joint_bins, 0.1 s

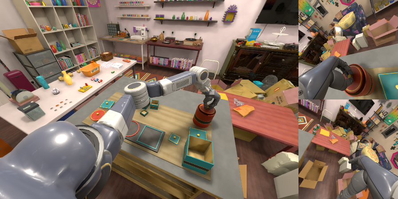R joints 51 97 -39 67 57 -105 18, 560 -404 382, 0 0 -100, 97 -25 -1, 96, tips 15 -12 123, 21 106 124, 4 106 125, -13 107 122, -28 104 102. L joints 14 85 -75 45 89 -62 -21, 680 40 142, 0 0 -100, -66 75 0, 5, tips 15 -36 124, 24 -55 125, 6 -56 126, -10 -42 56, -22 -41 51. Torso joints 579. Base. Head 36 40. Camera 105 48 589, 62 45 -64, 58 -81 0

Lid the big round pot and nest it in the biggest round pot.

128 127 128 129 128 128 128 255 128 128 128 128 128 128 128 128 128 128 128 128 128 128 128 128 136 128 129 130 124 131 0 128 128 128 128 128 128 128 128 128 128 128 128 128 128 128 130 128 128 128 128 128
